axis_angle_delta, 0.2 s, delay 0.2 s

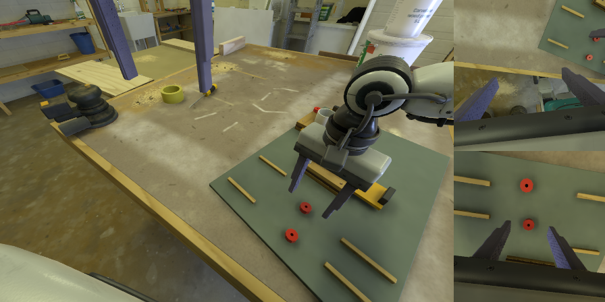R 415 -76 944, -1 0 -100, 49 87 0, 74. L 385 215 1190, 0 0 -100, 0 -100 0, 128. Base. Camera 148 27 1300, 68 24 -69, 33 -94 0

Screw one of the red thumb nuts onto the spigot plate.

right position: -0.1 -0.2 -2.7; rotation: 0.09 -0.23 0.97 2.1; gripper: 4.3
base: 0.0 0.0 0.0
